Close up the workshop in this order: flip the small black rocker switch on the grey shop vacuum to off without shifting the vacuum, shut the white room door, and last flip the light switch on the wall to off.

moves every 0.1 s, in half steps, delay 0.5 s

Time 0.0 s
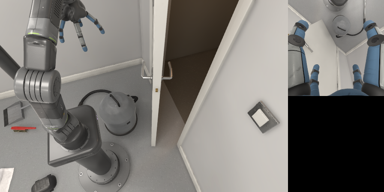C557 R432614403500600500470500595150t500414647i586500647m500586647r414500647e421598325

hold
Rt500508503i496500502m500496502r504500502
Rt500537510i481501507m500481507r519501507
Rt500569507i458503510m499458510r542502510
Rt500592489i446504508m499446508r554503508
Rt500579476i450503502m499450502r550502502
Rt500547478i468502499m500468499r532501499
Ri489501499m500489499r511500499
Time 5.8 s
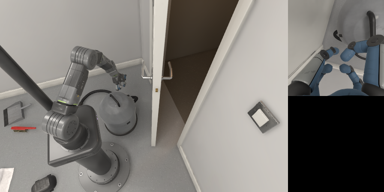C557 R451780459523597507411518541007t500500646i523500608m500523608r477500608e427647400

hold
hold
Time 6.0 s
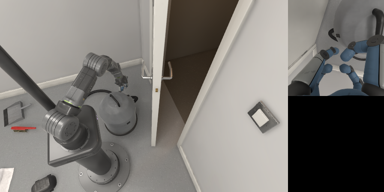C557 R453794463511599505405509531007t500500646i523500608m500523608r477500608e440667400

hold
hold
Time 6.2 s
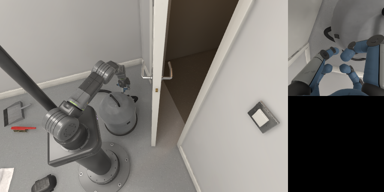C557 R454802466504600504403503524007t500500646i523500608m500523608r477500608e444678398

R503518503
R504538505
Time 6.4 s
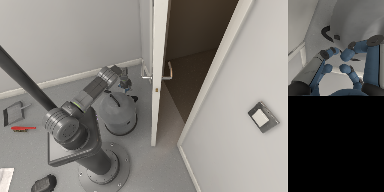C557 R455806467501600503402500522007t500500646i523500608m500523608r477500608e445682397

R504556507
R504566507
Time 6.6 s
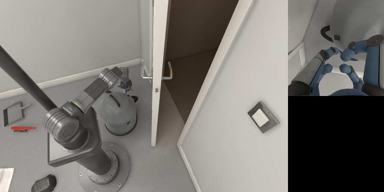C557 R455806467500600503402500522007t500500646i523500608m500523608r477500608e445683397

R501564504
R497558500
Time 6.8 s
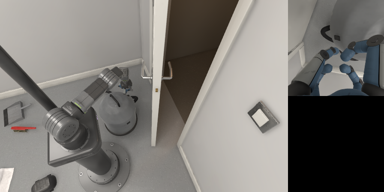C557 R455806467500600504402499522007t500500646i523500608m500523608r477500608e445683397

R493548495
R491538492
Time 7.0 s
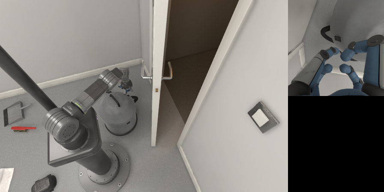C557 R456811468500600504402499522007t500500646i523500608m500523608r477500608e444688397

R488530489
R485522489
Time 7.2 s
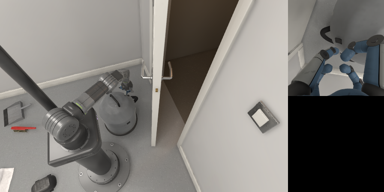C557 R456814468500600503402499522007t500500646i523500608m500523608r477500608e443691397

R484520487
R484518487
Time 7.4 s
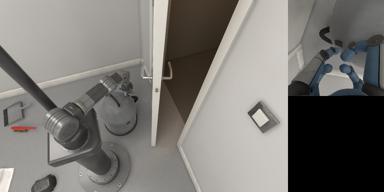C557 R456820468500600503402499522007t500500646i523500608m500523608r477500608e440699397

R484518487
hold
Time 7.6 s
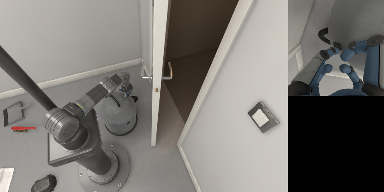C557 R455822467500600503402499522007t500500646i523500608m500523608r477500608e440700397

hold
hold
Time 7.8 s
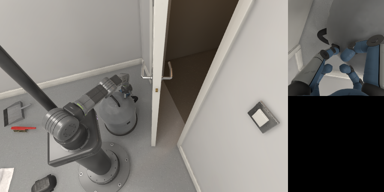C557 R454823467501600504402500522007t500500646i523500608m500523608r477500608e440700397

R501500502
R516480513
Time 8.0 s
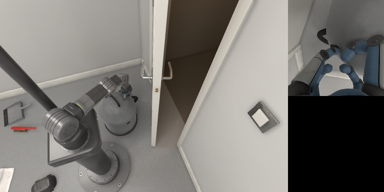C557 R454824466501600505402500522007t500500646i523500608m500523608r477500608e440700397

R527442513497502500500t500501501
R540398510497504497500
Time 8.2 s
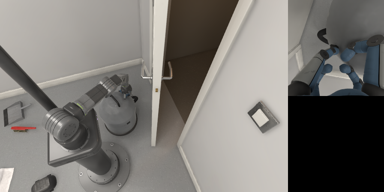C557 R454824466501600505402500522007t500500646i523500608m500523608r477500608e440700397

R541366499496506493500
R539352490495508491500t500500499e534350500
R536348487495510488500
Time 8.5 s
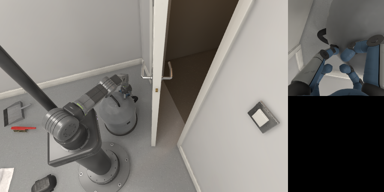C557 R454823466501600504402500522007t500500646i523500608m500523608r477500608e440700397

R535346486497512487500
R535348483498512486500
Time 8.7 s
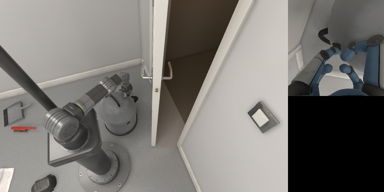C557 R456820468501600504402500522007t500500647i523500608m500523608r477500608e440700397

R534348481500512482500
R533348480501514480500
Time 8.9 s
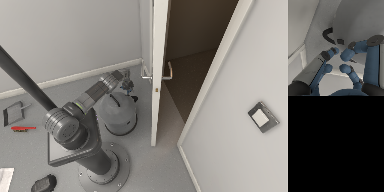C557 R460806467504600503403503524006t500501647i523500608m500523608r477500608e445685397

R531348478500514479500
R532348475502516477500
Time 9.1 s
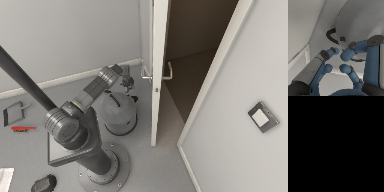C557 R463794466507600502404506527006t500500646i523500608m500523608r477500608e446673397

R530348474503516476500
R527348474503516476500
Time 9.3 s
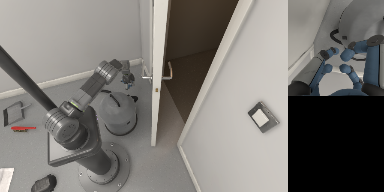C557 R466783465511599501405510530007t500500646i523500608m500523608r477500608e446662395

R528348471505518475500e449392457
R526350469505518475500e445398455
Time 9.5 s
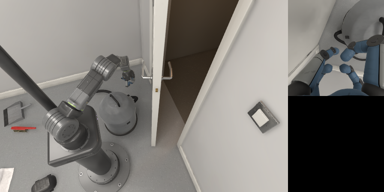C557 R468771464517599502407516534007t500500646i523500608m500523608r477500608e445651393

R523350469506518474500
R524350466506518474500
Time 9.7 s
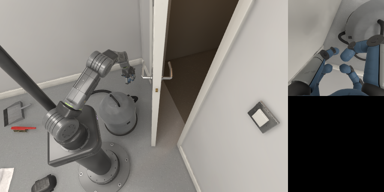C557 R471759462523597502410521538007t500500646i523500608m500523608r477500608e443642390

R522350468508518472500
R521350466508520472500
